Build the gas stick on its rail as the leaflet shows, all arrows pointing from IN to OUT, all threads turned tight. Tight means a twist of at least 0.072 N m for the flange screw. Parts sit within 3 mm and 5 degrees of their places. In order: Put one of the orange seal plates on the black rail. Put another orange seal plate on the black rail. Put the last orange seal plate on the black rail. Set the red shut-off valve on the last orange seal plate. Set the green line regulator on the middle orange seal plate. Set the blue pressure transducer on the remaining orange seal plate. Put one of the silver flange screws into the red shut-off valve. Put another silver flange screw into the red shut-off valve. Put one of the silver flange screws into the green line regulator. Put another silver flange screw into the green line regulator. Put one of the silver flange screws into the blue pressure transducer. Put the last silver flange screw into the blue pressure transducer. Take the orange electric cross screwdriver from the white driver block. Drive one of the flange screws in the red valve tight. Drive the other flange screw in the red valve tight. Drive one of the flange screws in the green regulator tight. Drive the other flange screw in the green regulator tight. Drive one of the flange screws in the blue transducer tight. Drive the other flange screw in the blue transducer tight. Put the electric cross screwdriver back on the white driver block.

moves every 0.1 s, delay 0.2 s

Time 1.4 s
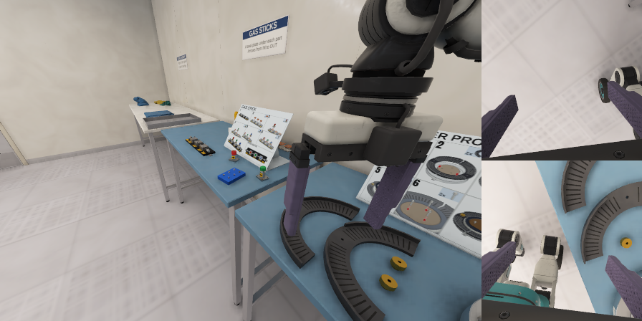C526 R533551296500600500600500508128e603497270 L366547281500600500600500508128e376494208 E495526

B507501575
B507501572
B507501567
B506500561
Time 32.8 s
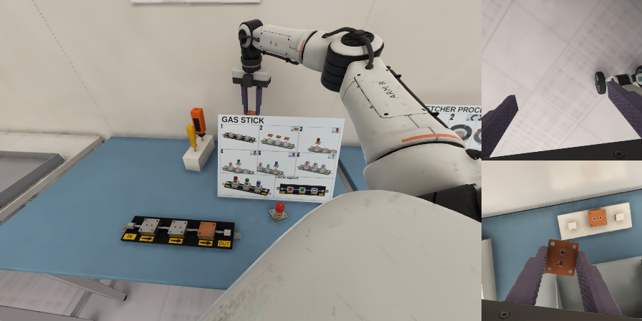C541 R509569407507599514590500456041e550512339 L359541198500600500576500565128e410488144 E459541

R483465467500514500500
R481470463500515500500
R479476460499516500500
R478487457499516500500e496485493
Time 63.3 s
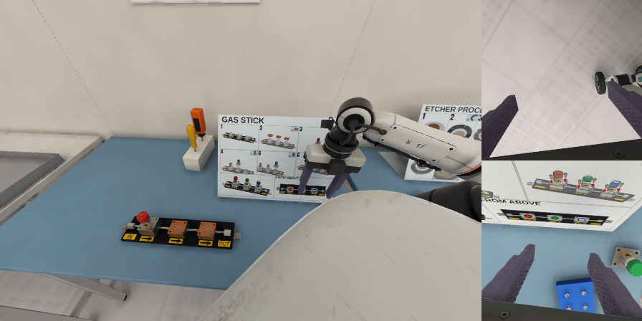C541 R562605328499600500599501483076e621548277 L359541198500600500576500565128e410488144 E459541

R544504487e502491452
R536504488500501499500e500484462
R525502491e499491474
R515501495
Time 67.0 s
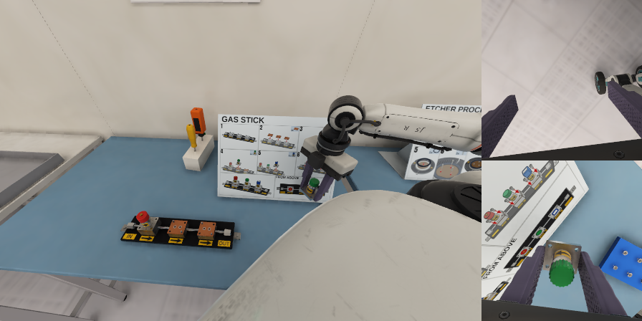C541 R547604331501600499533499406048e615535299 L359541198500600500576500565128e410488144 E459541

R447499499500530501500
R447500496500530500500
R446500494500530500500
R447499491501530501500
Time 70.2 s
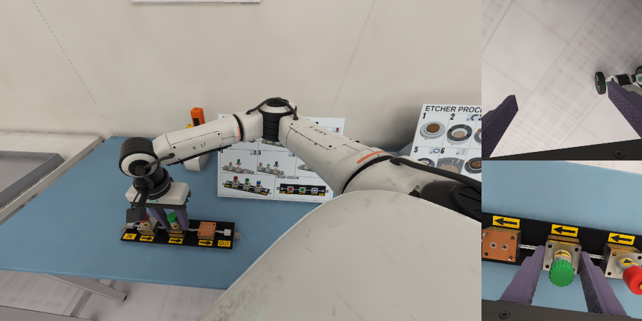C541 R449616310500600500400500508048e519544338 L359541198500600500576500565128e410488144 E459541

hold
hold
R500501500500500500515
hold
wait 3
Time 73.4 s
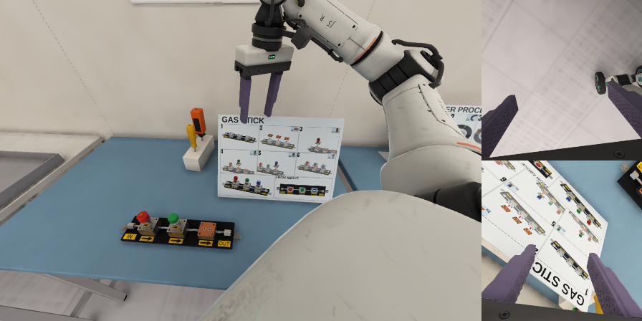C541 R515551367493599509416499446074e578521334 L359541198500600500576500565128e410488144 E459541

R536494538503490501500
R537498538502490501500
R537504537502489501500
R538510535503489501500
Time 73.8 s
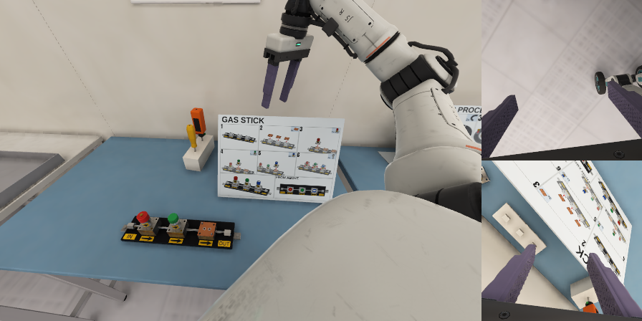C541 R529549381490599510424499435074e582523332 L359541198500600500576500565128e410488144 E459541

R538516532503489501500
R538522528502489501500
R537527525502489501500
R535532522503489501500
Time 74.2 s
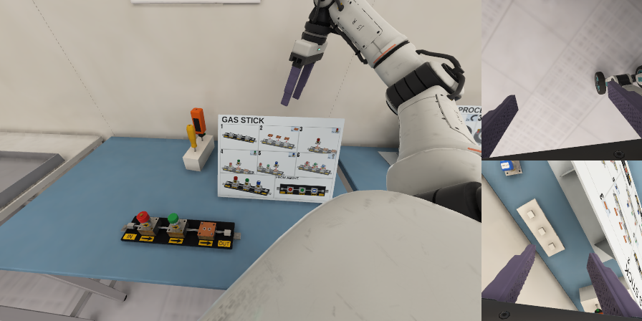C541 R548557396485598510438498421074e586526330 L359541198500600500576500565128e410488144 E459541

R533535519502490501500
R532536515502491501500
R530537512502493501500
R529536509501494501500
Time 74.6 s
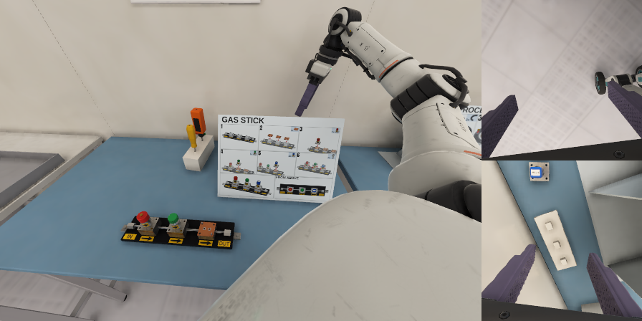C541 R563573404481598510451499413074e590531328 L359541198500600500576500565128e410488144 E459541

R527535506501495501500
R525534504501497500500
R524532503501498500500
R522530502
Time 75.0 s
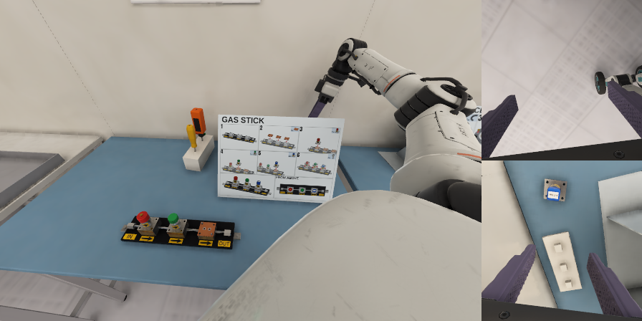C541 R574587406480598509456499410074e593534326 L359541198500600500576500565128e410488144 E459541

R521530500500499500500
R520529499
R517525499
R514519499
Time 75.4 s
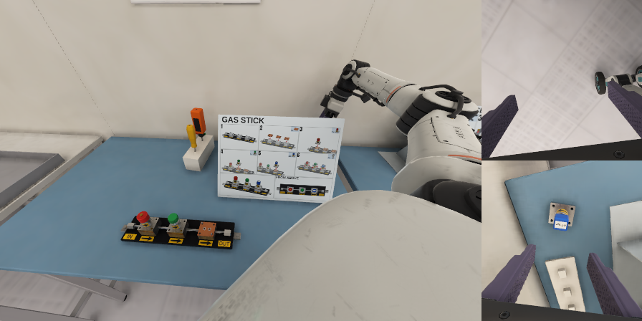C541 R583600406479597509458499409074e595536325 L359541198500600500576500565128e410488144 E459541

R509512500
R503505500
hold
hold
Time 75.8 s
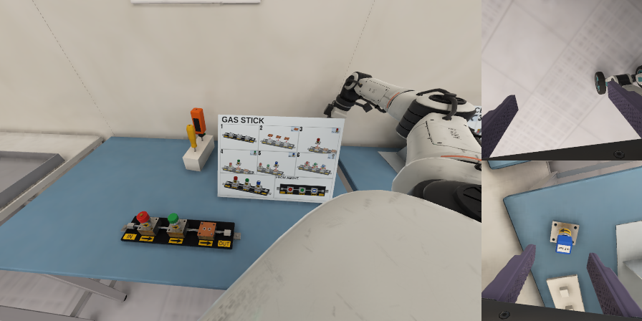C541 R587606406479597509458500409074e595537325 L359541198500600500576500565128e410488144 E459541

hold
R500508499500500500492
R500517499500501500490
R500524500
R500527500
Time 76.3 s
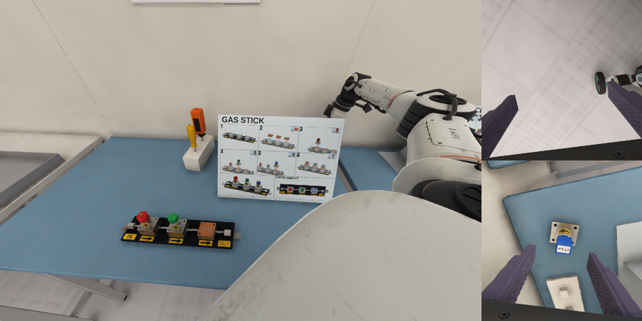C541 R587609405480597509458500409074e595538324 L359541198500600500576500565128e410488144 E459541

R500526500
R501524500
R500519500
R500513500
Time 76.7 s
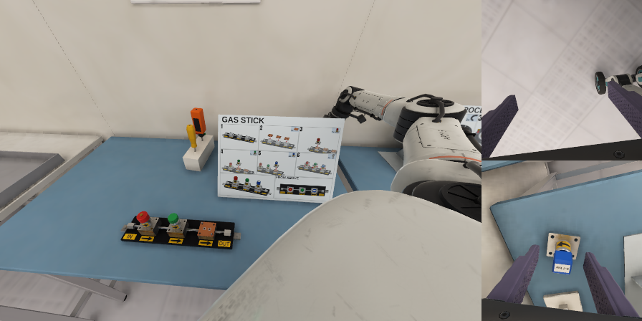C541 R587622405480597509457500410064e593541326 L359541198500600500576500565128e410488144 E459541

R500507500
hold
hold
R500500500500500500480
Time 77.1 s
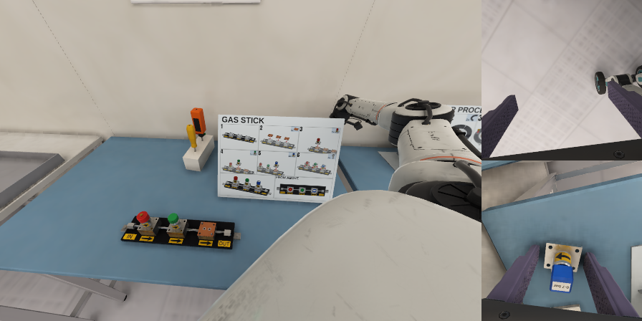C541 R587625405480597509457500410064e592542326 L359541198500600500576500565128e410488144 E459541

hold
hold
hold
hold
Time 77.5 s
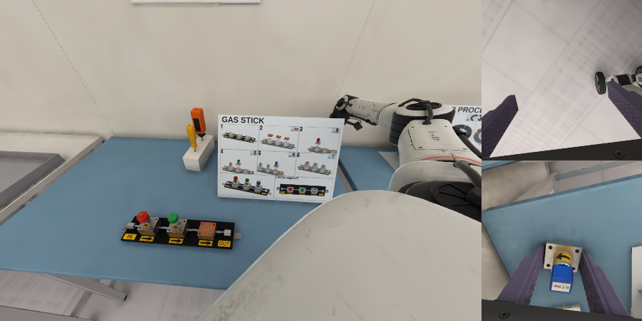C541 R587625405480597510457500410048e593542326 L359541198500600500576500565128e410488144 E459541

hold
R500491500500500500494
R501481500
R503471500
R505464499
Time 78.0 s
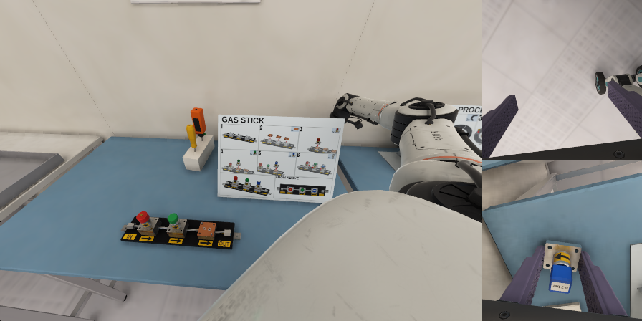C541 R587621405480598509457500410048e594540325 L359541198500600500576500565128e410488144 E459541

R505460498
R503460498500501500500
R498459497500502500500
R494458496500503500500
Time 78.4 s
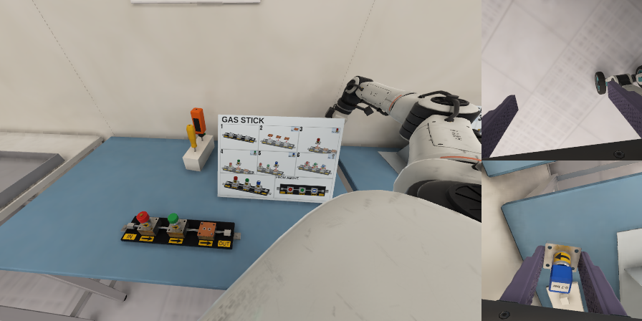C541 R589605405480597510456500410048e597537323 L359541198500600500576500565128e410488144 E459541

R489457495500504501500
R485456494500505501500
R480457492500506500500
R475458491499507500500
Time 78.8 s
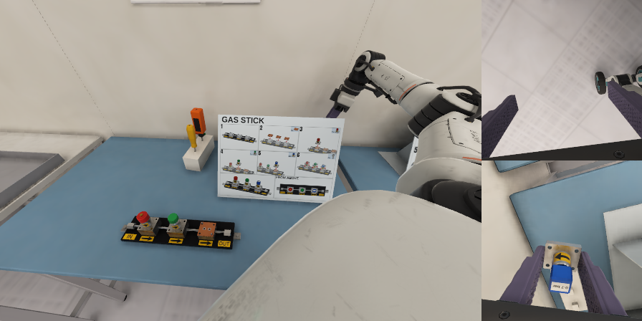C541 R585586403480597512451500413048e599535321 L359541198500600500576500565128e410488144 E459541

R471459490499508500500
R468459489500508500500
R466461486500509501500
R465464483500509501500e494492503
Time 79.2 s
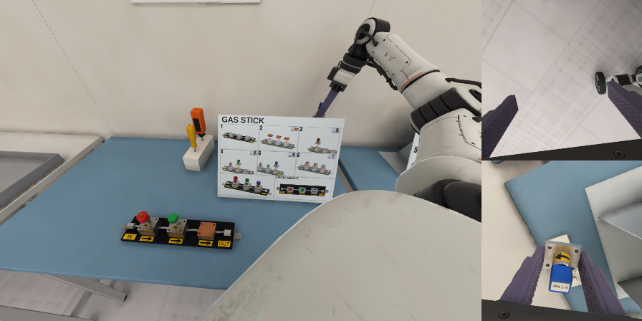C541 R571565398483597514439501421048e597533322 L359541198500600500576500565128e410488144 E459541

R464469480499509500500e495492502
R462473476499510500500
R461479472500511501500
R462484469500511501500
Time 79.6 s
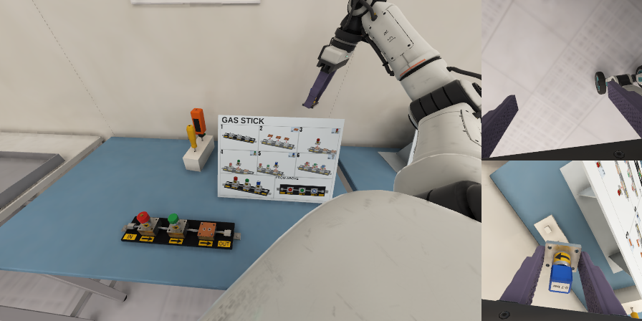C541 R557553390485597516429501429048e595531324 L359542198500600500576500565128e410488144 E459541

R463491466499510501500
R462498465499510501500
R463504463499510501500
R465508462499509501500
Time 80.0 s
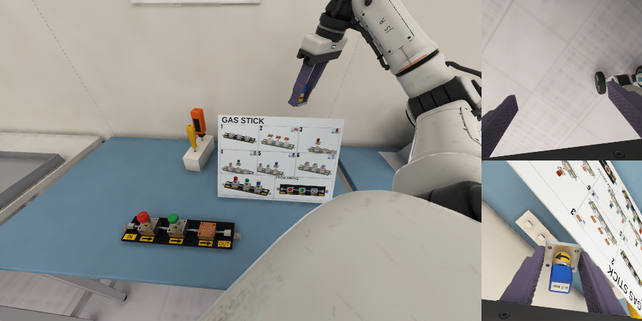C541 R538549374488597520417501444048e594530325 L359542198500600500576500565128e410488144 E459541

R467512461499508500500
R468515460499508500500
R469516460499508501500e493495504
R469516461498509501500
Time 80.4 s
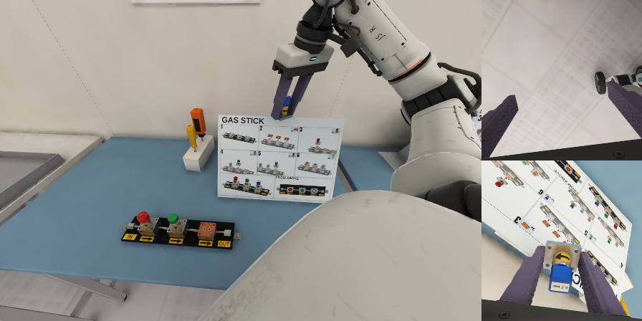C541 R523555356491597522411501455048e592530326 L359542198500600500576500565128e410488144 E459541

R468516461498509501500
R468518461499508501500
R469520462499508501500
R470522463499509500500
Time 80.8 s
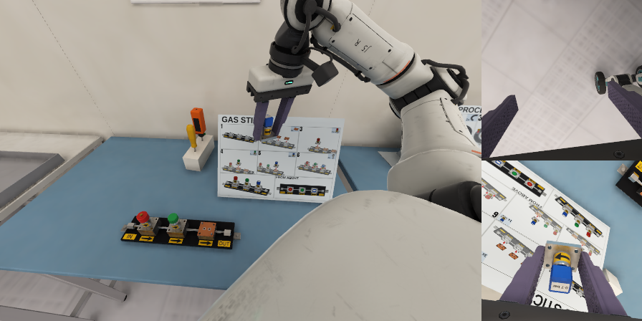C541 R511561342492597522406500466048e585526331 L359541198500600500576500565128e410488144 E459541

R469523464499509500500e464490515
R469524464499508501500e460491513
R470525465499509501500e456494512
R471527466499509500500e453496511
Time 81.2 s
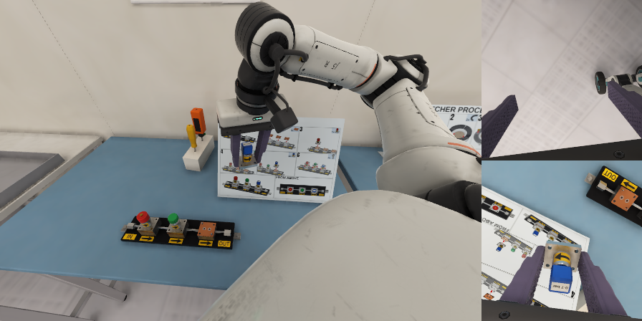C541 R498572326496597523402500479048e569523338 L359541198500600500576500565128e410488144 E459541

R471529468499509500500
R472531469500509501500
R473532470500508501500
R473532471500508501500
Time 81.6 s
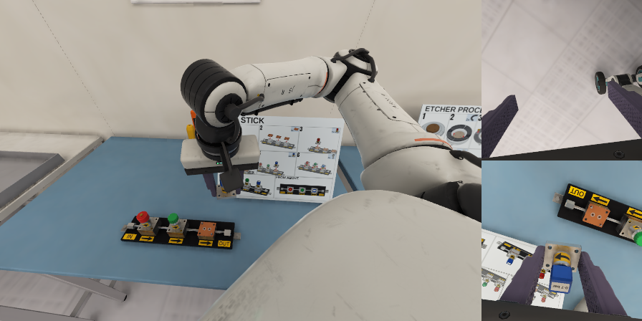C541 R485585312499597523400501493048e546522341 L359541198500600500576500565128e410488144 E459541

R475532474500508501500
R478530477499507501500
R484522483499506500500
R490514489500504500500
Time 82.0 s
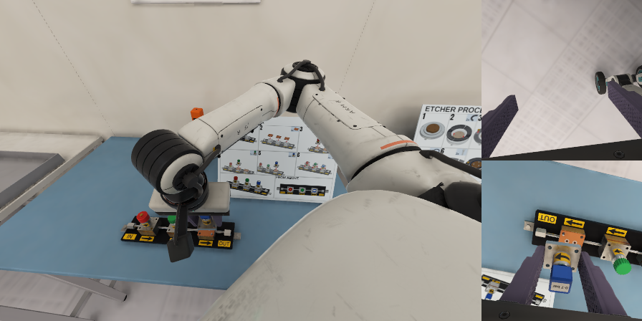C541 R474599300501597523400500505048e524528339 L359541198500600500576500565128e410488144 E459541

R495507495
hold
R500499500
hold
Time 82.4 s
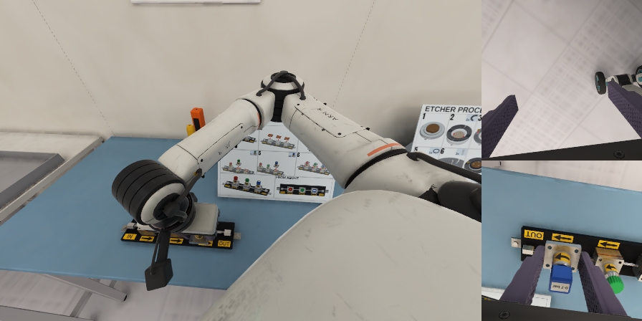C541 R471604297502597523400500509048e519531338 L359541198500600500576500565128e410488144 E459541

R500499501
R501503510
R501508520
R502515524
R502520522e516507505
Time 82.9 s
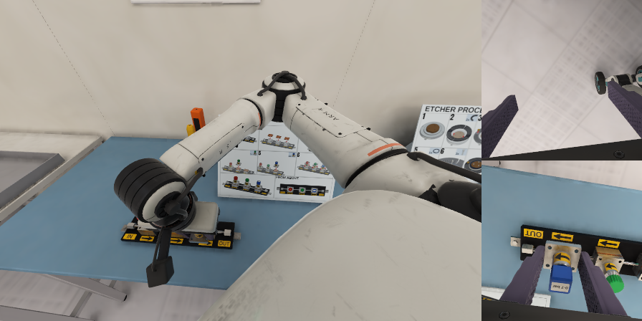C541 R471605302502597523400500508048e522532339 L359541198500600500576500565128e410488144 E459541

R501519513
R500514504
R500511500
R499509500
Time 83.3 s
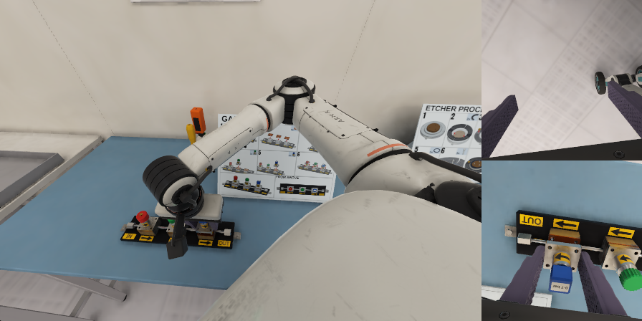C541 R472613308502597523400500508048e527535340 L359541198500600500576500565128e410488144 E459541

R500505500
R500501500
hold
hold
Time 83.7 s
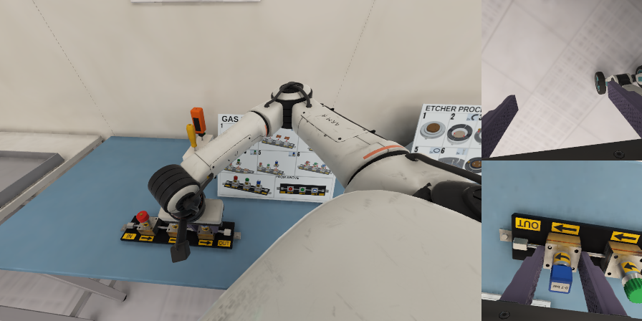C541 R472616308502597523400500508048e526536340 L359541198500600500576500565128e410488145 E459541

R500500500500500500515
hold
hold
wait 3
R500494499498500500500
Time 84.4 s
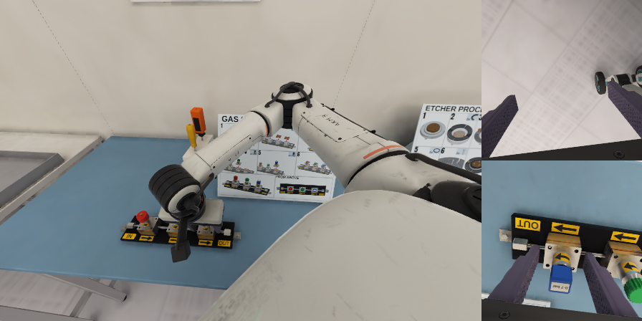C541 R472616308502597523400500508063e527536341 L359541198500600500576500565128e410488145 E459541

R500484498493500501500
R500473497489500501500
R500466496486500501500
R502463499487494500488
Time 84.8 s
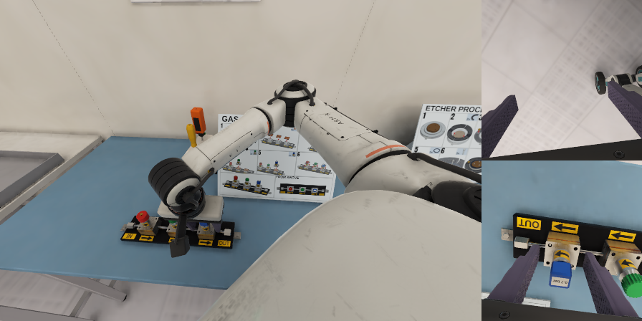C541 R472611307501599516400500508063e532534342 L359541198500600500576500565128e410488145 E459541

R507463504492484500500
R511465510496477500473
R515469514499473499500e521486500
R515475514500476499471
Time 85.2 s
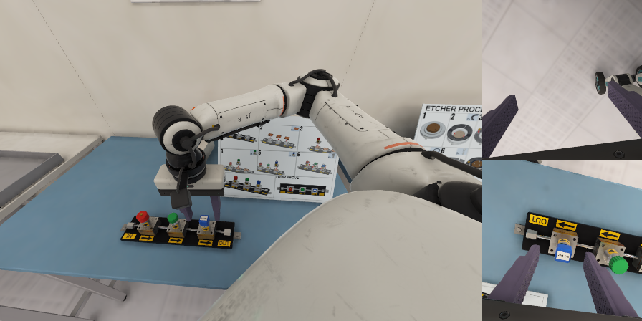C541 R474593309499600500401499487059e542529342 L359541198500600500576500565128e410488145 E459541

R511483510500482500500
R506490506500490500500
R503496503500496499500
hold
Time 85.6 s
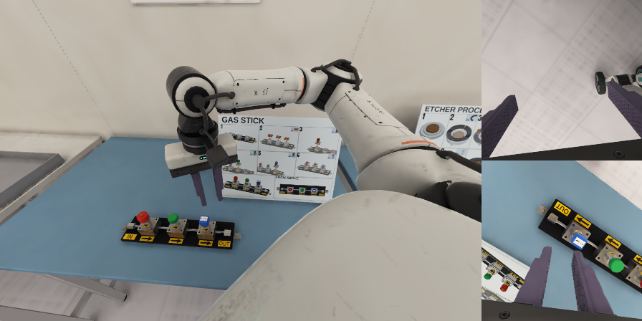C541 R479585313499600500408499461030e549526342 L359542198500600500576500565128e410488144 E459541

hold
hold
B497500506
B493500516
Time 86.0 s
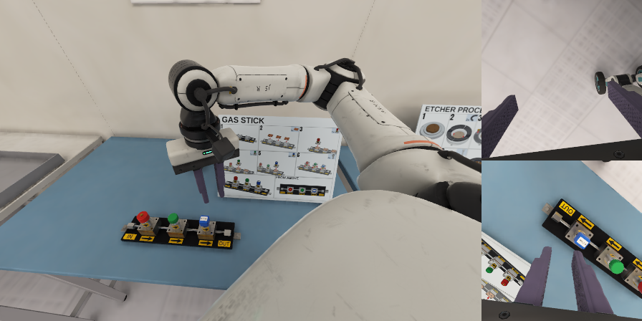C541 R480585313500600499409500460030e549526342 L359541198500600500576500565128e410488144 E459541

B488500528
R499499499 L501500498 B484499539
L500500498 B479499549
B476499557
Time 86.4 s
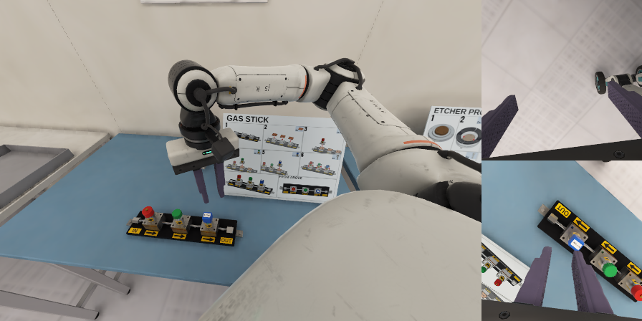C541 R479585313500600499409500460030e548526342 L359542197500600500576500565128e410488144 E459541

L501500498 B473499564
B471498569
B469498573
R500500500 B468498576
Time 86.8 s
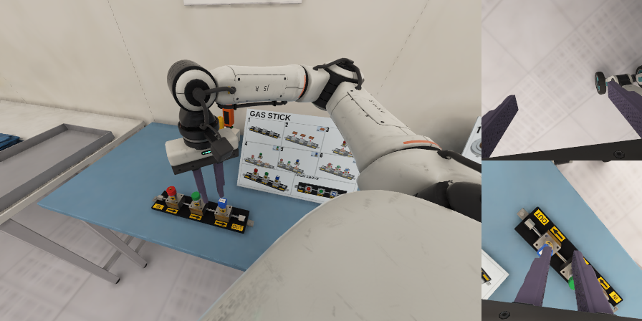C541 R479585313500600499409500460030e546526342 L359542197500600500576500565128e413489140 E459541

B468497576
B469497574
B470498571
B472499567
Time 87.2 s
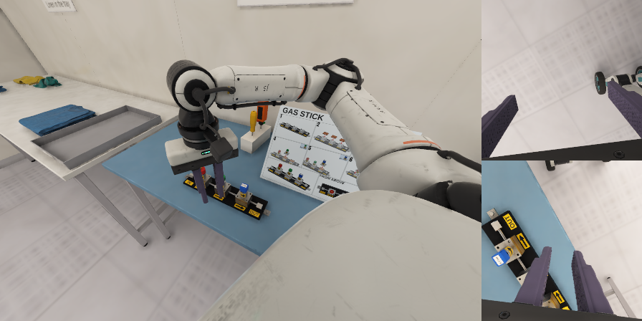C541 R479585313500600500409500460030e548526342 L359542197500600500576500565128e410489144 E459541

B475499560
B478499552
R501500501 B482499543
B487499533
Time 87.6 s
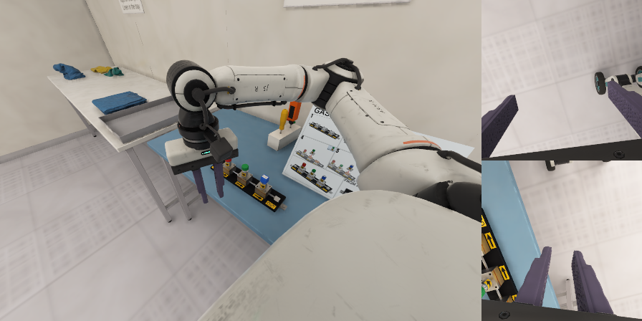C541 R479585313500600500409500460030e546526342 L359542197500600501576500565128e412489141 E459541

L499500502 B491500522
R500501501 B496500510
B502500502
L500500502 B511500499
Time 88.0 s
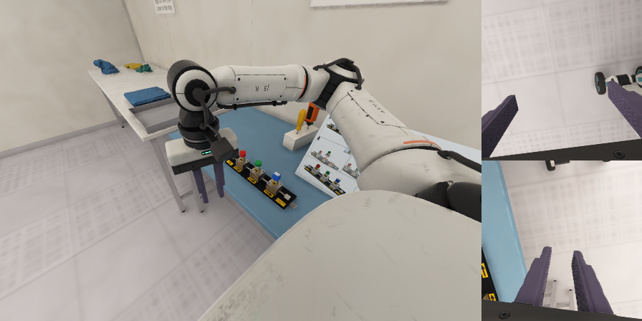C541 R479585313500600500409500460030e548526342 L359542197500600500576500565128e410489144 E459541

B521500500
B531500500
B540500500
B548500500
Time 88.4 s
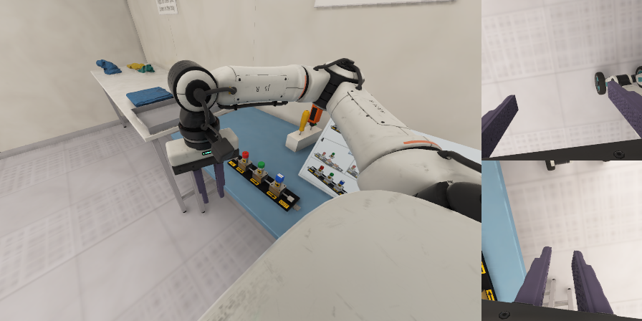C541 R479585313500600500409500460030e547526344 L359541198500600500576500565128e408489146 E459541

B554500500
B559500500
B563500500
B566500500
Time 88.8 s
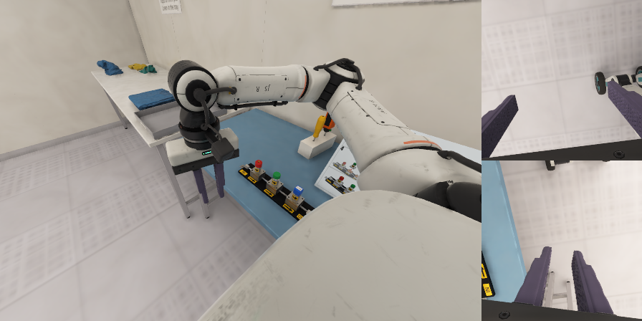C541 R479585313500600500408500460030e548526342 L359542198500600500576500565128e410488144 E459541

B567500500
B566500500
B564500500
B560500500
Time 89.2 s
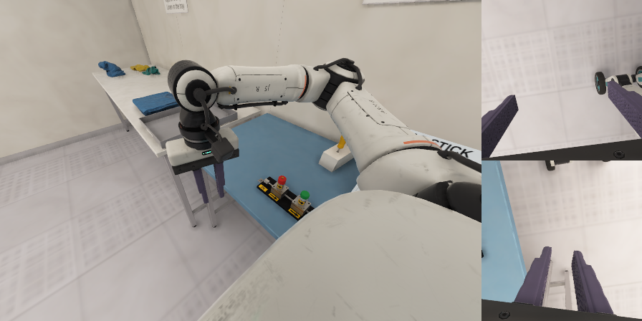C541 R479585313500600499408500460030e546526345 L359542198500600500576500565128e407488147 E459541

B555500500
B549500500
B542500500
B534500500
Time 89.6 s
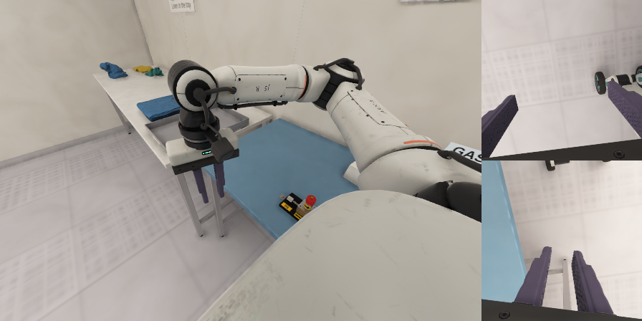C541 R479585313500600499408500460030e547526344 L359542198500600500576500565128e408488146 E459541

B524500500
B514500500
hold
B501500495
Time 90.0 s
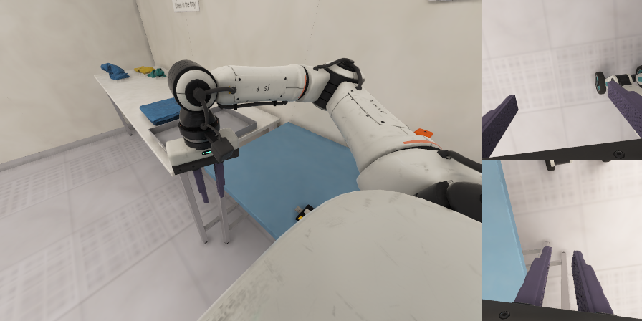C541 R480585313500600499408500460030e549526342 L359542198500600500576500565128e410488144 E459541

B500500487
B500500478
R501500501 B500500469
B501500461
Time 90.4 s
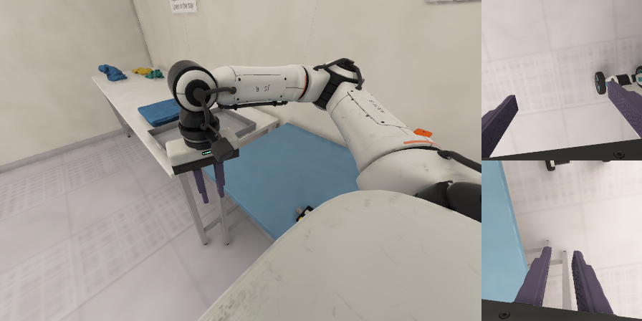C541 R479585313500600500409500460030e550526342 L359542198500600500576500565128e409488145 E459541

B501500454
L500500501 B500500447
L500500501 B500500441
R501500500 L500499501 B500500435
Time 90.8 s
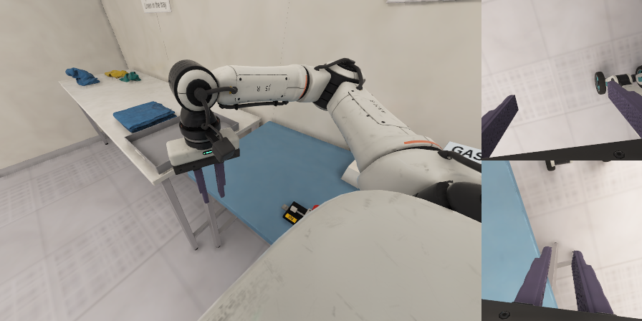C541 R480585313500600500408500460030e552526341 L359542198500600500576500565128e408488147 E459541

B500500430
B500500426
B500500424
B500500422
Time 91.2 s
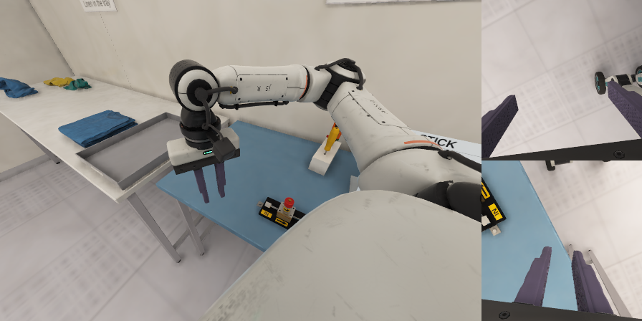C541 R480585313500600500408500460030e553526341 L359541198500600500576500565128e408488148 E459541

B500500420
B500500420
B500500421
B500500423
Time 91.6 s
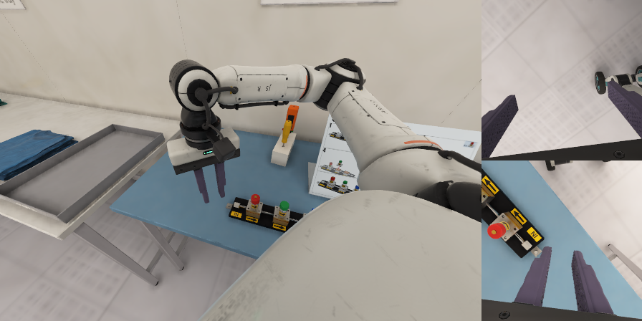C541 R480585313500600499408500460030e549526342 L359541198500600500576500565128e410488145 E459541

B500500426
B500500429
B500500434
B500500439
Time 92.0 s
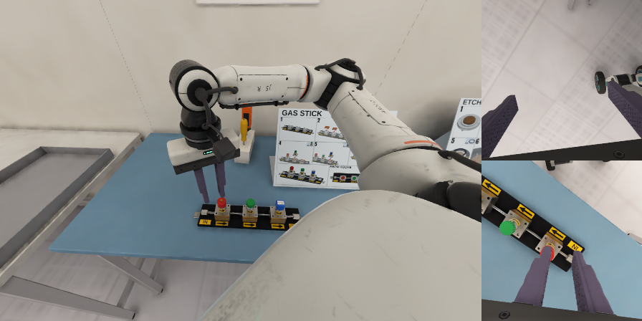C541 R480585313500600499408500460030e552526341 L359541198500600500576500565128e408488148 E459541

B500500446
B500500452
B500500460
R499500500 L500500499 B500500468
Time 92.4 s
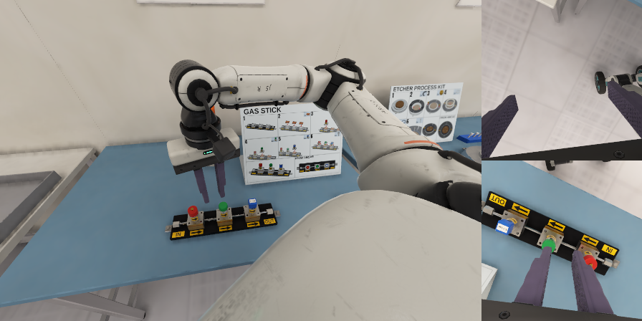C541 R480585313500600499409500460030e551526341 L359541198500600500576500565128e408488147 E459541

B500500476
B500500484
L500501499 B500500493
hold
